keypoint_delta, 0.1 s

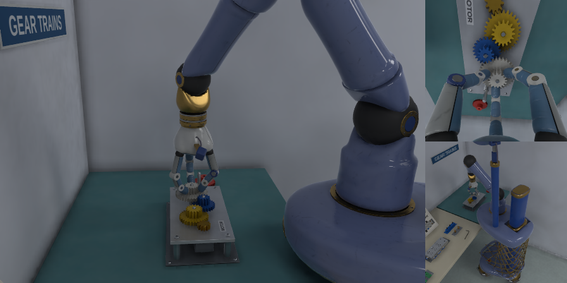R -38 376 804, 0 100 3, -96 -1 29, 29, tips 0 -20 145, 21 11 146, -21 11 146. Base. Camera 478, 1 32 95, 100 -2 0

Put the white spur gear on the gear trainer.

R500500500504500499496500501t500497500i501501500m498501501 B500500500
